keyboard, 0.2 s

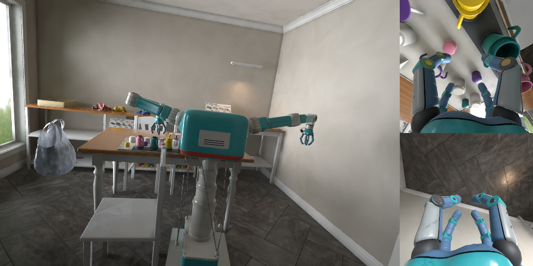R 921 316 1715, -1 100 -1, 31 1 95, 31, tips 0 -22 123, 22 0 123, 0 22 123, -22 0 123. L -308 372 1758, 0 100 0, 29 0 -96, 75, tips 0 44 123, 44 0 123, 0 -44 123, -44 0 123. Base. Camera 509, 2 19 98, 99 -12 0

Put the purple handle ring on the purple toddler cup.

L> d6 f12 w48 q15
